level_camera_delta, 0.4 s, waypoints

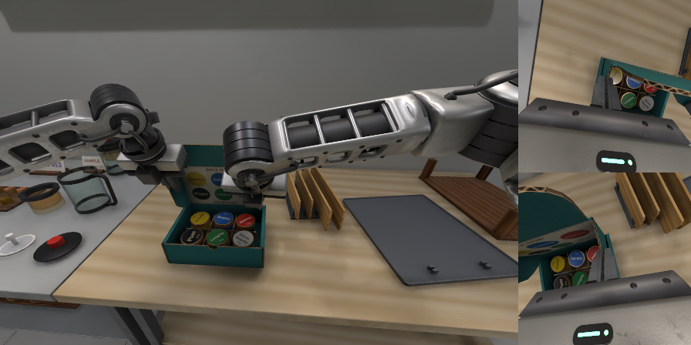R -1 260 355, 6 78 62, 99 1 -12, 2. L -198 249 377, 2 90 43, 100 0 -4, 2. Base. Camera 416, 0 49 87, 100 0 0

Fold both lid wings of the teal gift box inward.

R497522480531504498501 L499521476531495496501 B500500500
